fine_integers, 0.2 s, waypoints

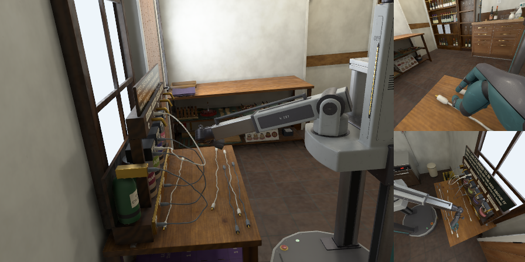R 537 -482 66, 6 -68 -73, -99 -12 3, 0, tips 16 36 120, 16 61 122, 6 36 85, -9 31 77, -18 32 69. Base. Camera 621 1229 798, 2 -94 -34, -100 1 -8
53737,-48156,6571,19060,-16641,7244,0,1590,3624,11969,1648,6107,12194,634,3587,8531,-868,3089,7694,-1804,3200,6895,0,0,0

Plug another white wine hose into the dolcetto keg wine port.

53755,-48231,6473,19064,-16633,7249,337,1490,2924,12169,1448,6707,12294,634,3587,8731,-868,3089,7794,-1803,3200,7095,19,-1,0
